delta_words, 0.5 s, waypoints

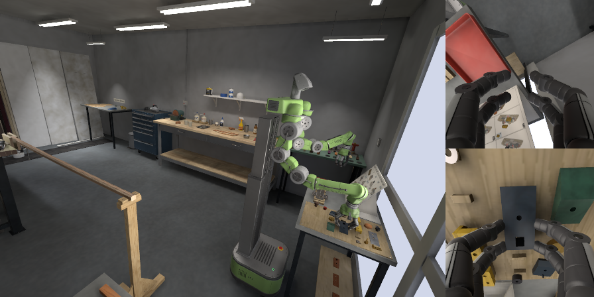R 791 743 973, 8 98 16, -87 0 49, 36, tips 18 -26 145, 18 26 145, -18 26 145, -18 -26 145. L 1081 591 1580, 0 100 0, 89 0 46, 26, tips 18 21 146, 18 -21 147, -18 -21 147, -18 21 147. Base. Camera 766, 3 32 95, 100 -8 0

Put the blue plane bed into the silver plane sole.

R right 10 up 34 away 72 tipaway 0 close 15t500534484i500454474m500454474r500546474 L right 0 close 1t500500500i500500500m500500500r500500500 B500500500
